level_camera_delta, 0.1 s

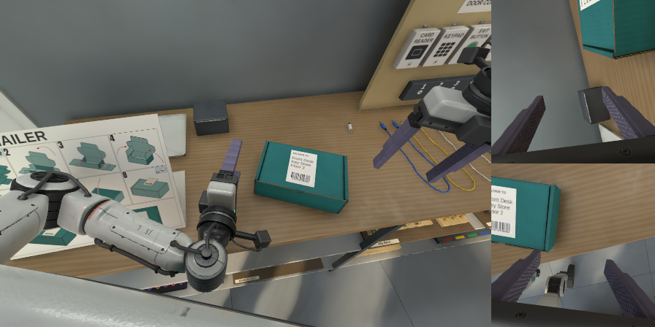R 335 353 263, -9 100 2, 96 9 -26, 100. L -24 407 327, 14 20 97, -6 98 -20, 90. Base. Head 10 52. Camera 554, 0 79 62, 100 0 0

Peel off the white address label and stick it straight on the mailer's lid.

done
